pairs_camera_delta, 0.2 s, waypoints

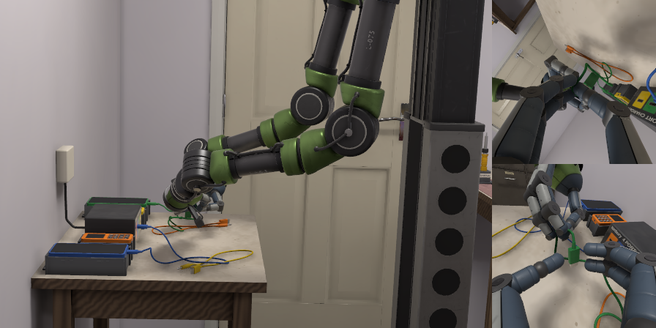R -138 109 1898, -36 48 -80, -92 -34 20, 24, tips 0 -21 130, 12 20 130, -12 20 131. L -125 100 1858, 17 23 96, -88 48 5, 0, tips 0 7 146, 12 -5 147, -12 -5 148. Base. Camera 1347, 3 -98 -17

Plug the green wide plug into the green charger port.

R: position x=+1 y=-1 z=-2 rotation rx=-0.7 ry=+1.6 rz=-6.3 grip=+1 thumb thumb_x=+0 thumb_y=+0 thumb_z=+0 index index_x=+0 index_y=-1 index_z=+0 middle middle_x=+0 middle_y=+1 middle_z=+0 | L: position x=+0 y=+0 z=+0 rotation rx=-0.1 ry=+2.4 rz=+0.5 thumb thumb_x=+0 thumb_y=-7 thumb_z=-3 index index_x=+0 index_y=+6 index_z=-2 middle middle_x=+0 middle_y=+6 middle_z=-2
